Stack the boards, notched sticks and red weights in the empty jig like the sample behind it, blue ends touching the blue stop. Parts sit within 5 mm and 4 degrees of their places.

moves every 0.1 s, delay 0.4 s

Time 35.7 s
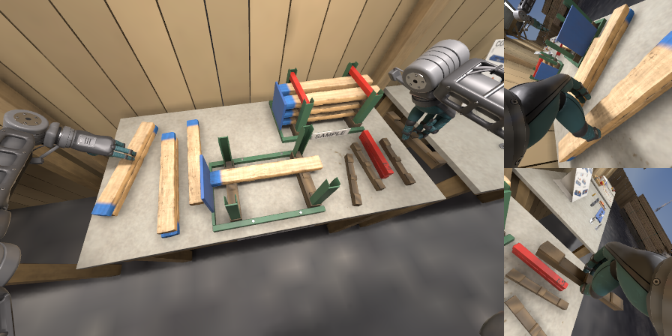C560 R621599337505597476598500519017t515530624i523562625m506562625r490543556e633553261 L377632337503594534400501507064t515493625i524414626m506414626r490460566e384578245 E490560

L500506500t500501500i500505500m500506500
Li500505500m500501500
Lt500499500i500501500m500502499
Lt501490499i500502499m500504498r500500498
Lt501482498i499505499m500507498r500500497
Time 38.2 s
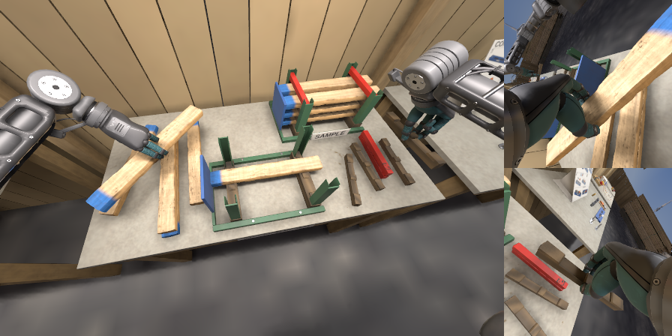C560 R621599337505597476598500519017t515530624i523562625m506562625r490543556e633553261 L427604326513594532414495550050t515488624i524423626m507423626r490457555e381568241 E490560

L552488488501514501500e520494519
L554493488501514501500e522495519
L554497488501515501500e525497520
L554498489501515501500e529498522
L554499489501515500500e531497521
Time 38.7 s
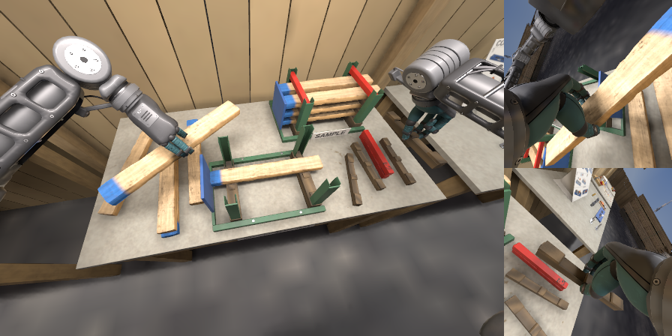C560 R621599337505597476598500519017t515530624i523562625m506562625r490543556e633553261 L453591321518594529428493569050t515488624i524423626m507423626r490457555e388562250 E490560

L555500489501514500500e533497520
L554500488502514500500e535497519
L554498488502515501500e540494518
L554499489502515501500e544495517
L554500489502514500500e545497515
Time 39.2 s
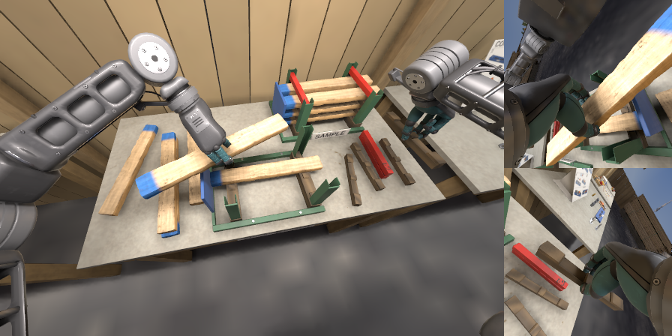C560 R621599337505597476598500519017t515530624i523562625m506562625r490543556e633553261 L485591314525594525451490587050t515488624i524423626m507423626r490457555e406560263 E490560

L549508489501513500500e542501512
L541520491501511500500e535507509
L527536494501507500500e521517506
L513547497e507521503
Re500503501 L503554499500501499500e499525501
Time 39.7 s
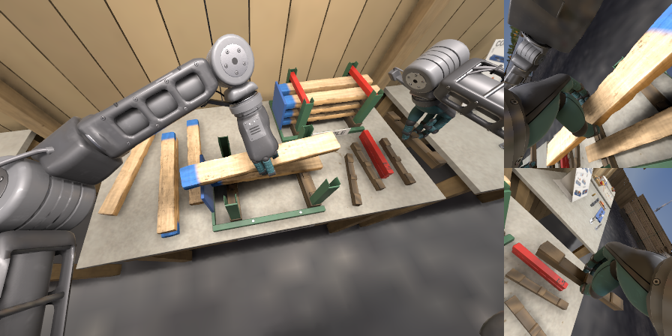C560 R621599337505597476598500519017t515530624i523562625m506562625r490543556e633553261 L513592309530593520475487596050t515488624i524423626m507423626r490457555e428558271 E490560

Re500502501 L499553500e497526500
L500548500t499480497i500509498m499511497e497523499
L500541500e499520499
Rm500493498 L500529500e501512500
L499518501e501509500
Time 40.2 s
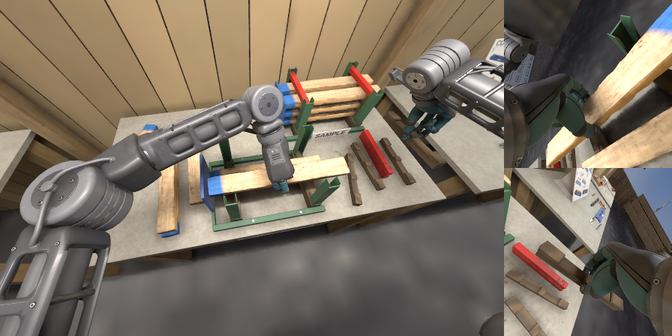C560 R621599337505597476598500519017t515530624i523562625m506562625r490543556e634554262 L520616307531593519482486597050t515488624i524423626m507423626r490457555e433570273 E490560

L499506501
hold
L500499500
hold
hold
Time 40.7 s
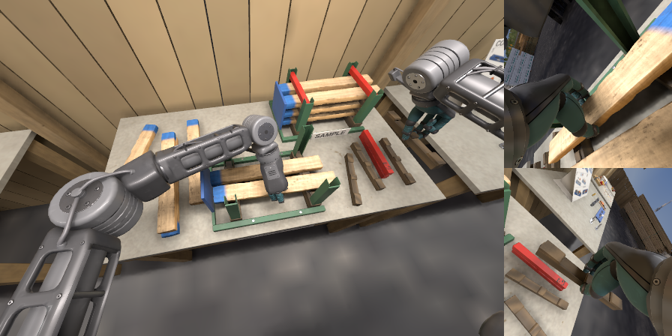C560 R621599337505597476598500519017t515530624i523562625m507563625r490543556e634554261 L520630307531593519482487597050t514488624i524423625m506423626r490457555e433576273 E490560

hold
L499505502501499500500t501481497i499509499
L498511504501499499500
L496512503500499499500
L496508501
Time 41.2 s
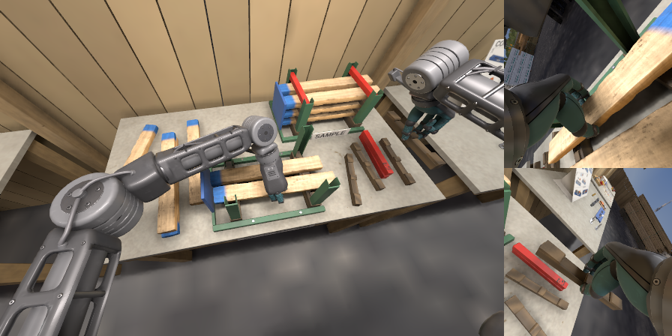C560 R621599337505597476598500519017t515530624i523562625m507563625r490543556e634554261 L520630307532593519482486597050t514488624i524423625m506423626r490457555e433576273 E490560

L496505498499500499500
L496503496496500499500
L495502498492500498500
L495503501488500498500t501485498i499507499m500508498
L496503502491500499500t500495500i500502500m500503500
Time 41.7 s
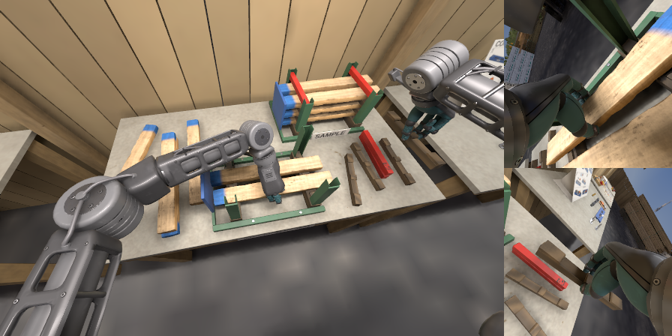C560 R621599337505597476598500519017t515530624i523562625m507563625r490543556e634554261 L519635308532593519480487597050t514488624i524423625m506423626r490457555e431580272 E490560

L497501501t500501500i500499500m500499500
Lt500503500i500496500m500497500
Lt500504500i500495500m500495500
Lt501505500i500493500m500491500r500502505
Lt501502500m500494500r500501505
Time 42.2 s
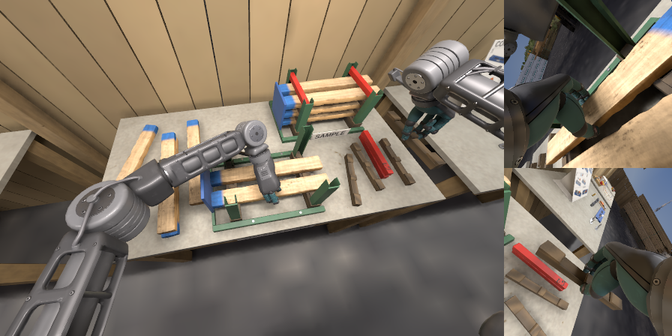C560 R621599337505597476598500519017t515530624i523562625m507563625r490543556e633554261 L517637307535593507480500598052t514490624i524422625m506422626r490457555e433583272 E490560

R500499500m499492496 Lt501500500r500501505
R500494500 L500495501t500498500r500501506
R498488500 L498487501500499500500t500501500i500498500m500499499e495491500
R494482500e495486501 L491477502500496500500t500501500e487486499
R487481499e492478502 L482470503500491500500m500499500r500500501e475485497
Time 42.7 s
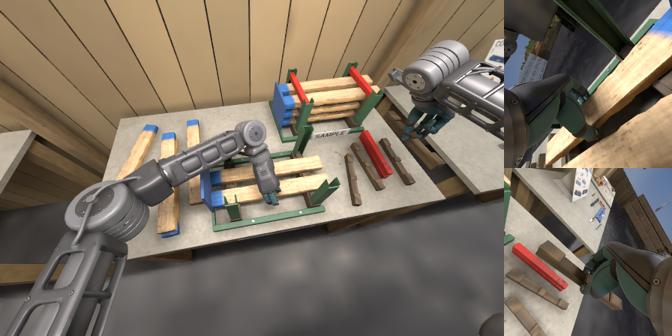C560 R621599337505597476598500519017t515530624i523562625m507563625r490543556e633554261 L516637307535594507480500598065t515494624i524414625m506414626r490459560e433583272 E490560

R475486496e490477504 L471468505500486500500r500500501e464486493
R463495493e488481507 L463471506500483500500e457487488
R453499492e484481511 L459473506499481500500e455487485
R447500492e480481514 L459473506499480500500
R446500492e477482516 L460473507500480501500
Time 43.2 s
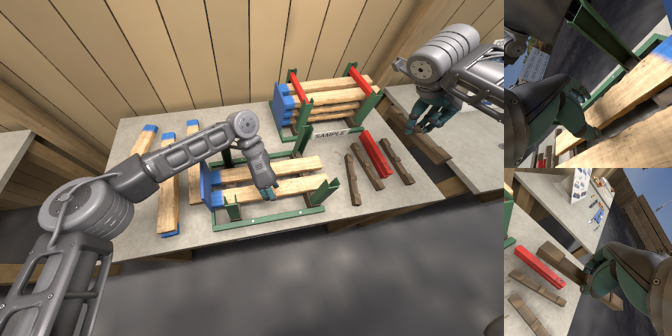C560 R615592336505597476598500519017t515530624i523562625m506562625r490543556e631546262 L509625308533594511469500595066t515494624i524413625m506413625r490460566e423577270 E490560

R448500492e476484516 L460474507500480501500
R451501492e476486515 L460474507499481500500
R453501492 L460475507499481500500
R456502492 L460477508499481500500
R459503493 L460480507500480500500
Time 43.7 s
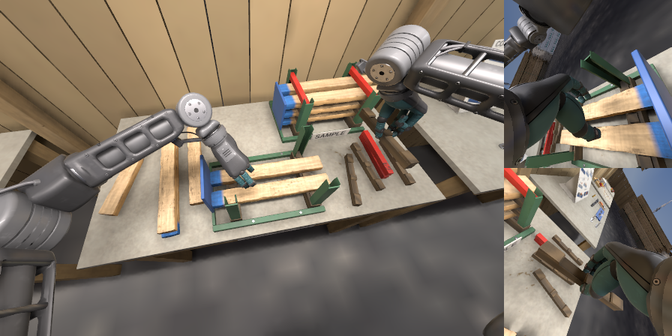C560 R589592331505597476598499519017t515530624i523562625m506562625r490543556e621537269 L488611312526594522437499578066t515494624i524413625m506413625r490460566e401570261 E490560

R461502494e476493513 L459484507500480500500e475491475
R462502494e473487510 L460489507500481501500e477492475
R464502494e471484508 L460498507499481501500e479497476
R467502494e474489508 L460505507499480500500e480501475
R474502496e481496507 L460515507499480500500e481504475
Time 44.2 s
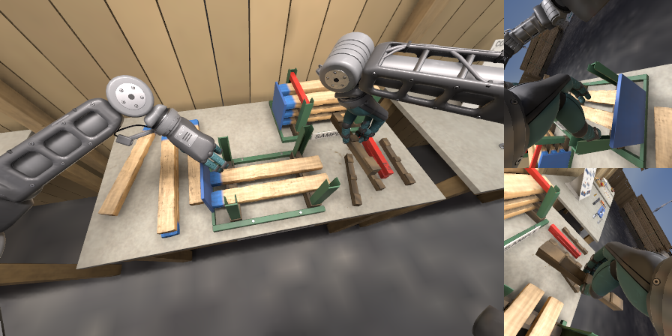C560 R566593327505597476598499519017t515530624i523562625m506562625r490543556e608533276 L466599316517594529414500551066t515494624i524413625m506413625r490460566e386565248 E490560

R483501497e488499505 L460522507500481500500e483507475
R492500499 L460529508500481500500e485509476
L460533508500480500500e487510478
L461537507499480500500e489510479
L462537507500481500500e491509481
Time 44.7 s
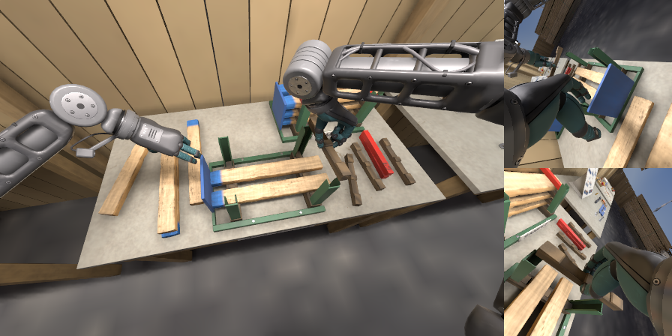C560 R551594324505597476598499518017t515530624i523562625m506562625r490543556e597528280 L445604319506595532402500517066t515494624i524413625m506413625r490460566e376566235 E490560

L467537506500484500500e494509487
L474534505500488501500
L485526503500493501500
L493517502500496500500
L499509500
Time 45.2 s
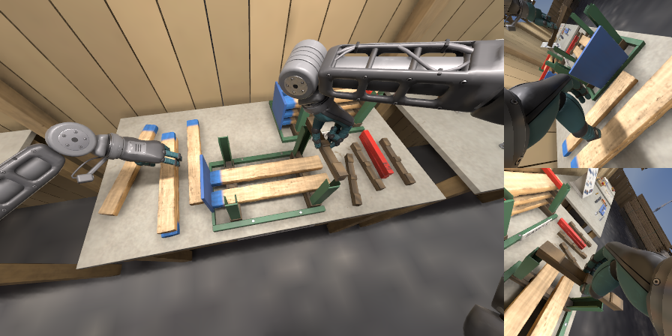C560 R551594324505597476598500518017t515530624i523562625m506562625r490543556e596528280 L424622323495595531401501483066t515494624i524413625m506413625r490460566e371571224 E490560

L500503500
hold
hold
R501504500500500501500
R502509500500500502500
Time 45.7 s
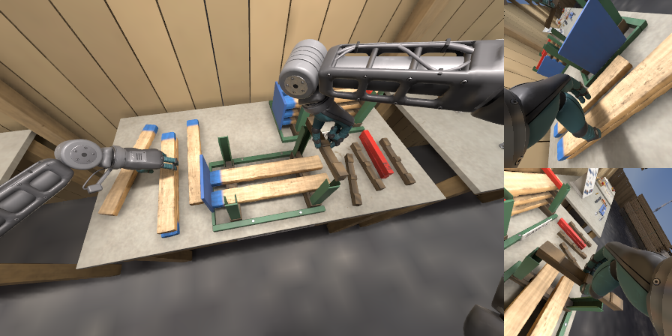C560 R551594324505597476598500518017t515530624i523562625m506562625r490543556e596528280 L420630323493595531403500476066t515494624i524413625m506413626r490460566e370573223 E490560

R502514500
R500516501
R499515502
R499511504
R500510503501500501500
R500513501502500501500
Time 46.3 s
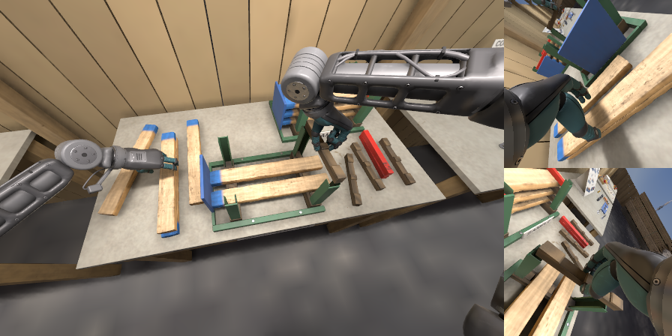C560 R551599324503597476598501518017t515530624i523562625m506562625r490543556e597531281 L420630323493595531403500476066t515494624i524413625m506413626r490460566e370573223 E490560

R501520499505500501500e503503501
R500525498507500501500
R500525499505500501500
R500524500502500500500
R500522500
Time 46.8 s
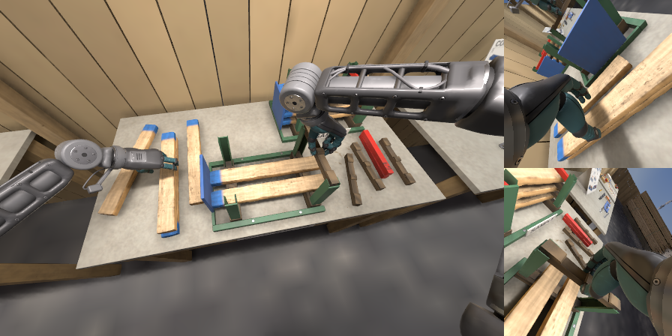C560 R551607325502598479598502519017t514530624i523562625m506562625r490543556e597533282 L420630323493595531403500476066t515494624i524413625m506413625r490460566e370573223 E490560

R500522500
R500526501
R500530501e495511507
R500525500e495508505
R500518500t501514496i499493498m500495498
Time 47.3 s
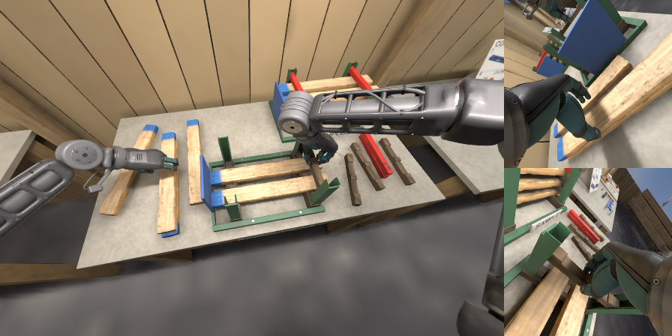C560 R551620324502599483598501519017t515530624i523562625m506562624r490543556e597538285 L420631323493595531403500476066t515494624i524413625m506413626r490460566e370573223 E490560

R500511500t500505499i500498499m500498499
R500507500t500499500i500501500m500501500
R500503500t500497500i500503500m500503500
Rt500495500i500505500m500505500
Rt501495500i500507500m500506501r500498504
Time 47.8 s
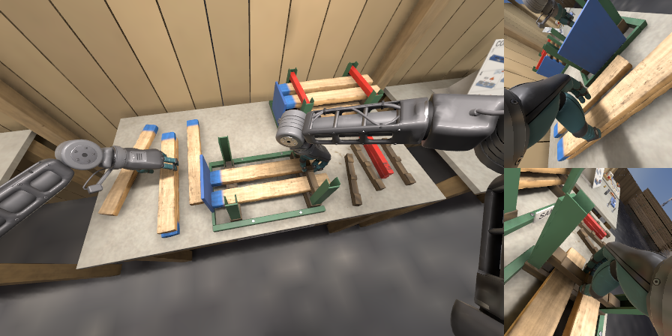C560 R551631324502599483598502519018t515530624i523562626m506563624r490543556e595542287 L420630323493595531403500476066t515494624i524413625m506413626r490460566e370573223 E490560

Rt501497500i500505500r500497506
R500499500i500502500r500498506
R500494500r500500505
R501489500500499500500r500500504
R502483500500496500500
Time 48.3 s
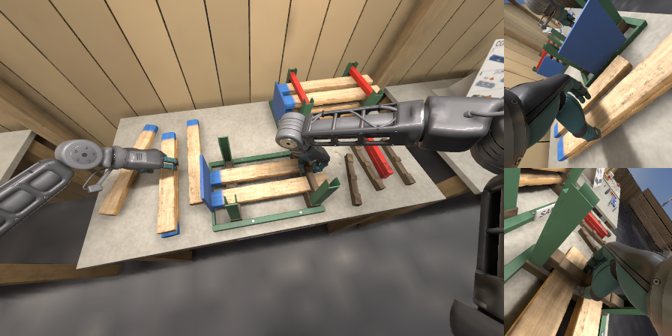C560 R551632324502599483598502519031t515524624i524570626m506569625r490541560e595543288 L420630323493595531403500476066t515494624i524413625m506413626r490460566e370573223 E490560

R504480500500492500500
R507485500499487500500
R510493500499484499500
R510498500499482499500e513494491
R510498500499481499500
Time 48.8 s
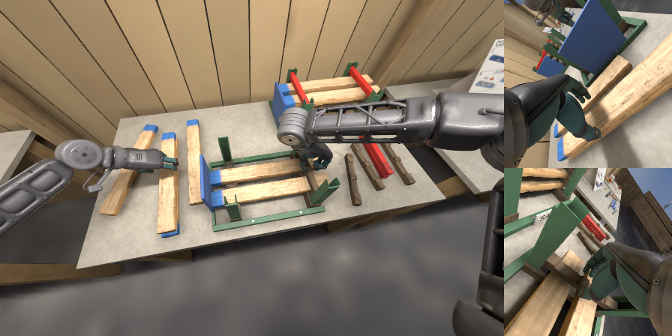C560 R552625324502599484597502524031t515523624i524570626m506570625r490540566e598540285 L420630323493595531403500476066t515494624i524413625m506413626r490460566e370573223 E490560

R511497500499481499500e522505490
R512498500500481500500e525510489
R512498500500481500500e525510488
R511498500500481499500e525512487
R510498500499481499500e526516487
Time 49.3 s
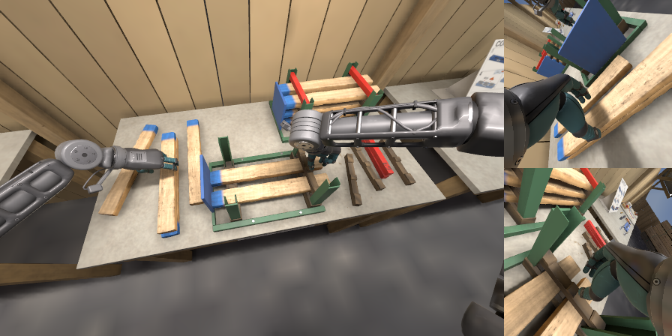C560 R557623325509598483584501554031t515523624i524570626m506570625r490540566e606538281 L420630323493595531403500476066t515494624i524413625m506413626r490460566e370573223 E490560

R511498499499481499500e527518485
R511498499500481499500e526517483
R512498499500481499500e526520481
R511498499500481499500e524517480
R511498500500481499500e522516479
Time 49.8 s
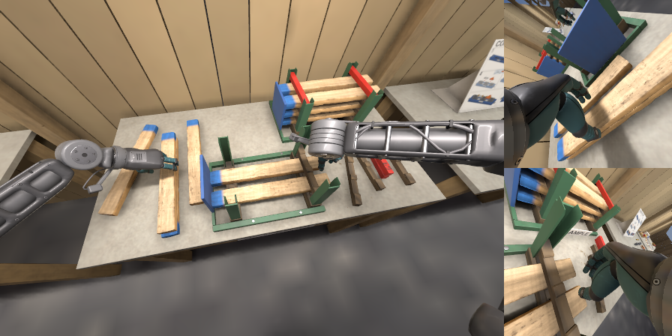C560 R563622325515598487560501580031t515523624i524570626m506570625r490540566e620546274 L420630323493595531403500476066t515494624i524413625m506413626r490460566e370573223 E490560

R511498500500481499500e522518477
R512498499499481499500
R512499499500481499500
R512499499500481499500
R512501499500481499500
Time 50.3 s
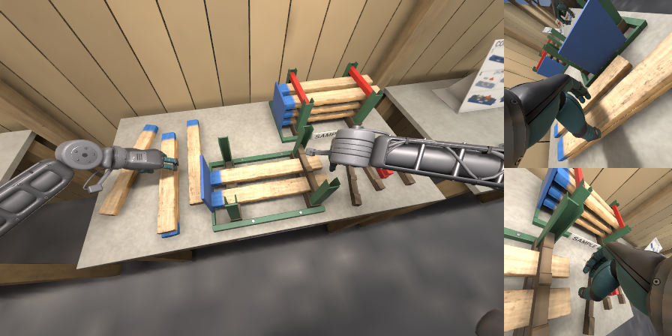C560 R569620325521598493529501596031t515523624i524570626m506570625r490540566e632555263 L420630323493595531403500476066t515494624i524413625m506413626r490460566e370573223 E490560

R511502499500481499500
R511503499500481499500
R512503499500481499500
R512505499501481499500
R512506499501481499500
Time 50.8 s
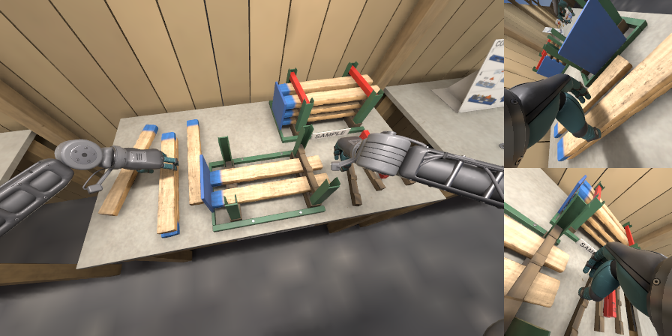C560 R575620325524597500495501600031t515523624i524570626m506570625r490540566e642563250 L420630323493595531403500476066t515494624i524413625m506413626r490460566e370573223 E490560

R512506499500481499500
R512506499500481499500
R512507499501481499500
R512507499501481499500
R512506499500480499500
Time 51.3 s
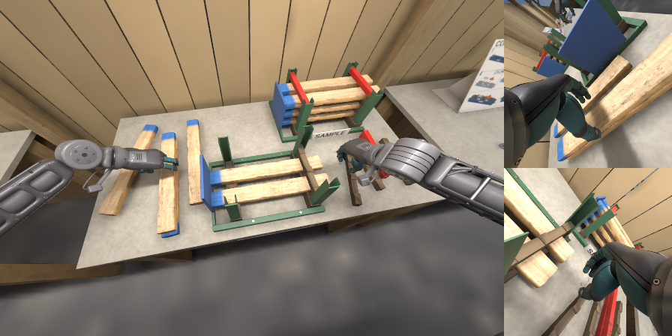C560 R581623325524597509461501592031t515523624i524570626m506570625r490540566e647571236 L420630323493595531403500476066t515494624i524413625m506413626r490460566e370573223 E490560

R512506499500480499500
R512506499501481499500
R512506499501481500500
R512507500501481500500
R512507500501481499500
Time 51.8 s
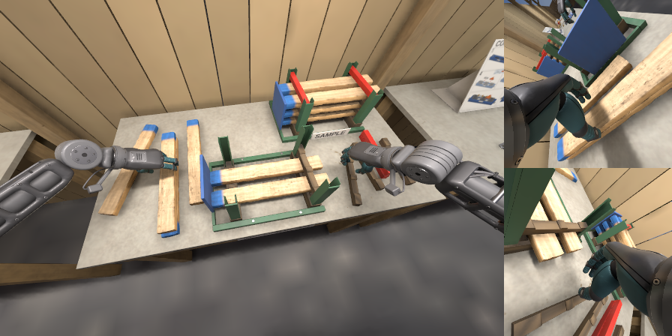C560 R587626325520596518431501573031t515523624i524570626m506570625r490540566e648575227 L420630323493595531403500476066t515494624i524413625m506413626r490460566e370573223 E490560

R512506499501480499500
R512506499501480499500
R513507499501481499500
R512507500501481499500
R510509500500484500500
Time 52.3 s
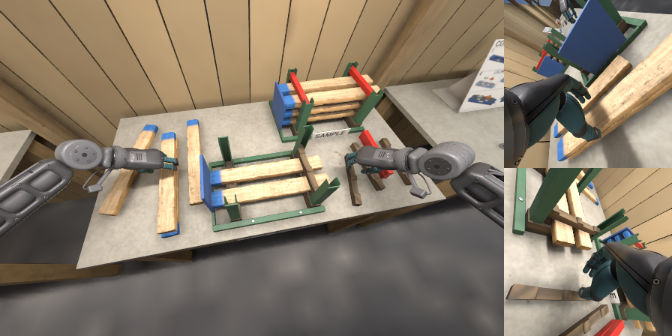C560 R593629325513596525411500545031t515523624i524570626m506570625r490540566e649577223 L420630323493595531403500476066t515494624i524413625m506413626r490460566e370573223 E490560

R508512500500487500500
R505515500500492500500
R502514500
R500508500500499499500
R500503500
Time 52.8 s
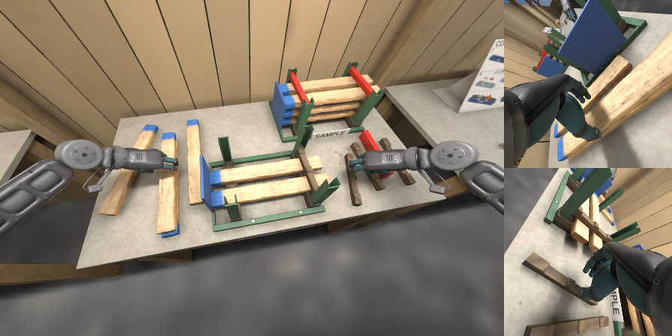C560 R598634325505596529401500516031t515523624i524570626m506570625r490540566e648576226 L420630323493595531403500476066t515494624i524413625m506413626r490460566e370573223 E490560

hold
hold
R499504499
R498509499500499501500t500505500i500495500m500495500
R498516499
R499521499t500505500i500494500m500494500
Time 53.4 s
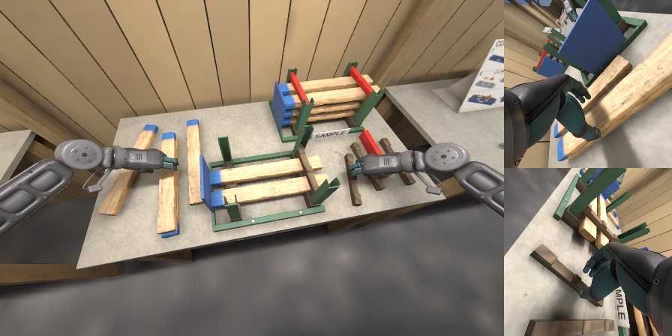C560 R599638325504595530401501513031t515523624i524570626m506570625r490540566e648575227 L420630323493595531403500476066t515494624i524413625m506413626r490460566e370573223 E490560

R500520499t500505500i500494500m500494500
R500514500i500499500m500494500
R500507500t500503499i500498499m500498499
Rt501510497i499495498m500496497r500501498
Rt502517494i499492497m500493496r500500497
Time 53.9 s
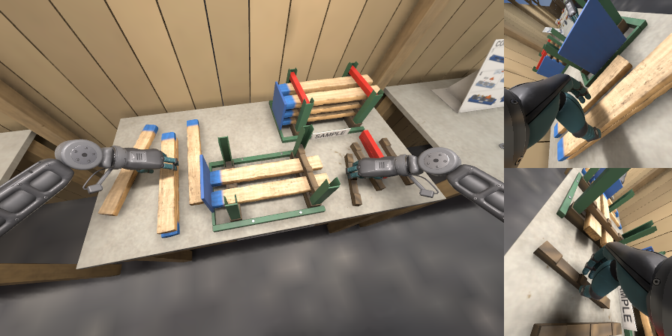C560 R598645324503595530401500512020t515529624i524564626m506564626r490540566e648575229 L420630323493595531403500476066t515494624i524413625m506413626r490460566e370573223 E490560

Rt502518494m499492496r500500497
R500499500i499491498m499491497r500500497
R500494500r500500497
R498486500r500500497
R493474500500499500500m500491496r500501497
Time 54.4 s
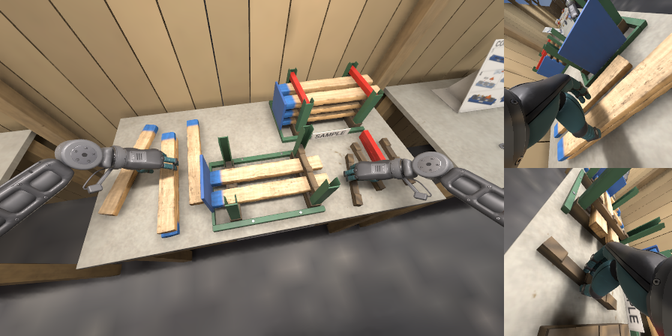C560 R598647324503595530401500512017t515530624i524562625m507563625r490540563e648575229 L420630323493595531403500476066t515494624i524413625m506413626r490460566e370573223 E490560

R487464499
R479457499500498500500
R471453498499497500500r500501498
R466452497499496500500
R465452497499496500500
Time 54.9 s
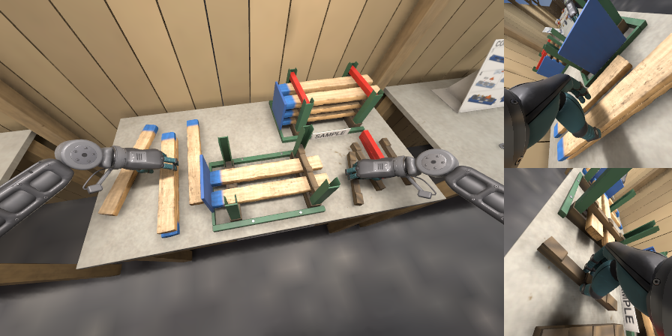C560 R596640324503595530401500511017t515530624i524562626m506562625r490541558e648575228 L420630323493595531403500476066t515494624i524413625m506413626r490460566e370573223 E490560

R465453497499496500500
R465453497499496501500
R463455496499496501500
R460457496499496501500
R455464496499496500500
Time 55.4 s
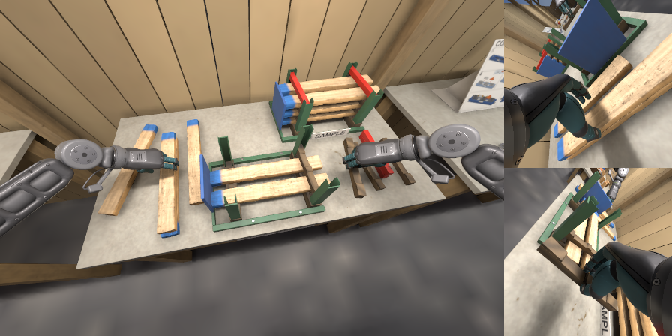C560 R581615322502596529400501505017t515530624i524562626m507562625r490542556e647571234 L420630323493595531403500476066t515494624i524413625m506413626r490460566e370573223 E490560

R451471496499497500500
R447483495499498500500e485479531
R446493494499498501500e483479530
R447499494500498501500e481480529
R450501495500498501500
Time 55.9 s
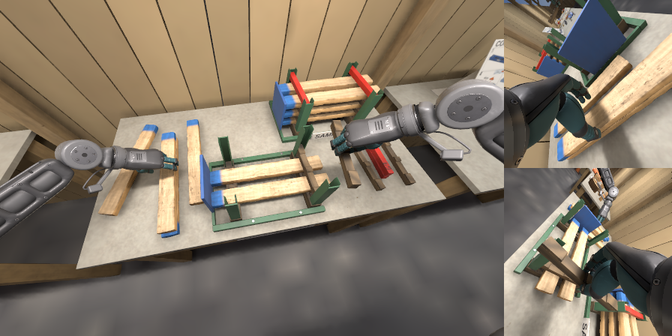C560 R559594320500596527400501498017t515530624i524562626m507562625r490542556e643562247 L420630323493595531403500476066t515494624i524413625m506413626r490460566e370573223 E490560

R453501495500497500500
R456501496500497500500
R458501496499497501500e475486525
R460501496499497501500e476486522
R462501496500497500500e474486521
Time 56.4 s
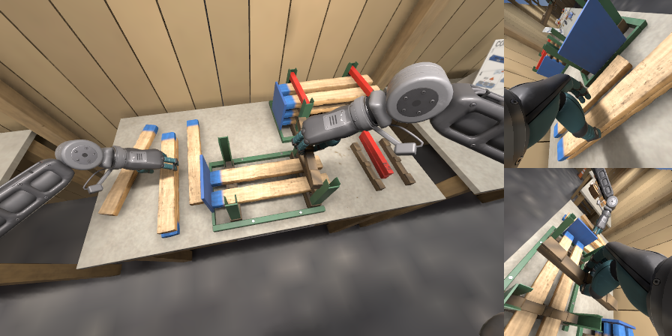C560 R532592316499597526400500495017t515530624i524562626m507562625r490542556e632552263 L420630323493595531403500476066t515494624i524413625m506413626r490460566e370573223 E490560

R462502496500497500500
R462501496499497500500
R462501496499497501500
R462501496499497501500e470491517
R462501496500497500500
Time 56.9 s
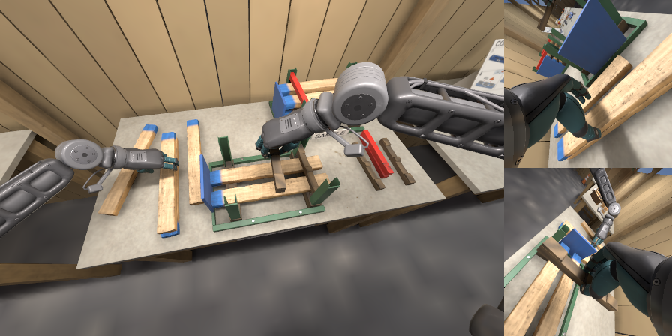C560 R511593314498597524401501489017t515530624i524562626m507562625r490542556e618545275 L420630323493595531403500476066t515494624i524413625m506413626r490460566e370573223 E490560

R462500496500497500500
R464501496
R473501497500498501500
R482501498
R492500499
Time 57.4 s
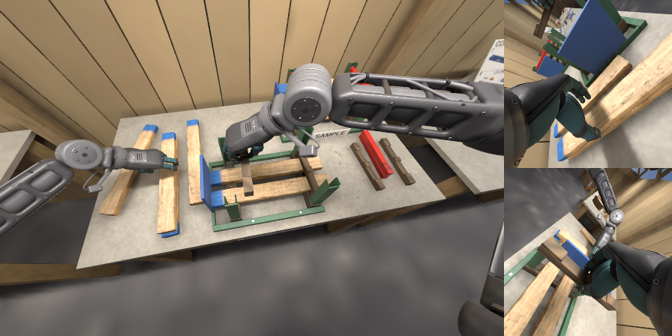C560 R491593311497597523401501484017t515530624i524562626m507562625r490542556e601541285 L420630323493595531403500476066t515494624i524413625m506413625r490460566e370573223 E490560

R497499500500500500500
hold
hold
R504505499498499501500e504502499 L501504498
R507511498496498501500 L502509496t500495500i500505500m500505500
